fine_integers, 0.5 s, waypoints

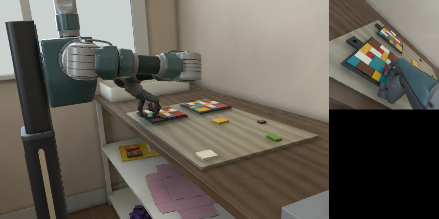R 362 124 27, 0 0 -100, 100 -1 0, 11, tips 18 29 107, 18 64 108, 6 45 62, -10 43 56, -22 41 50. Base. Camera -97 -1101 400, 38 89 -25, 91 -41 -7
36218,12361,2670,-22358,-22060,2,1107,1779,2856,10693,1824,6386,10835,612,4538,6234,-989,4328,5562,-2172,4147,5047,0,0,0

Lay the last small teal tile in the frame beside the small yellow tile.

36213,12360,2673,-22355,-22059,4,1402,1778,2645,10695,1799,6541,10835,614,4466,6315,-1001,4354,5549,-2132,4149,5041,-14,-19,1
